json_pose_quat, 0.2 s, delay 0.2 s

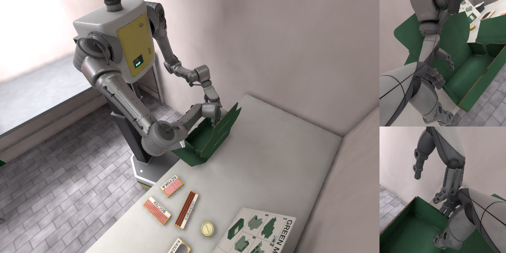R 520 50 909, -1 0 -100, 32 95 0, 54, tips 13 16 134, 25 86 135, 6 86 135, -12 86 131. L 457 117 940, 7 -4 -100, -80 59 -8, 65, tips 12 -8 134, 25 -93 136, 7 -87 136, -11 -94 132. Base. Camera 655 -650 1723, -27 58 -77, 93 37 -5
{"right": {"position": [0.520, 0.050, 0.909], "rotation": [0.007, -0.161, -0.987, 0.000], "gripper": 0.054, "thumb": [0.013, 0.016, 0.134], "index": [0.025, 0.086, 0.135], "middle": [0.006, 0.086, 0.135], "ring": [-0.012, 0.086, 0.131]}, "left": {"position": [0.457, 0.117, 0.940], "rotation": [0.019, -0.452, 0.891, -0.035], "gripper": 0.065, "thumb": [0.012, -0.008, 0.134], "index": [0.025, -0.093, 0.136], "middle": [0.007, -0.087, 0.136], "ring": [-0.011, -0.094, 0.132]}, "base": [0.000, 0.000, 0.000]}

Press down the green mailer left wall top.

{"right": {"position": [0.512, 0.047, 0.893], "rotation": [-0.003, -0.148, -0.989, 0.000], "index": [0.026, 0.086, 0.135]}, "left": {"position": [0.461, 0.117, 0.943], "rotation": [0.018, -0.459, 0.888, -0.038], "gripper": 0.073, "thumb": [0.011, -0.009, 0.134], "middle": [0.003, -0.102, 0.134], "ring": [-0.011, -0.094, 0.131]}}
